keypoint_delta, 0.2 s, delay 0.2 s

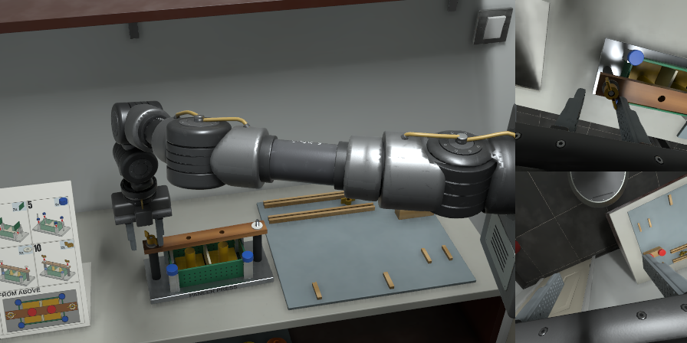R 604 615 1087, 0 100 0, -100 0 1, 110. L -235 929 1037, 0 100 0, 97 0 25, 44. Base. Camera 1066, 0 59 81, 100 1 0

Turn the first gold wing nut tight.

R500500499500499500500499500 L475501486491500509508500488 B500500500
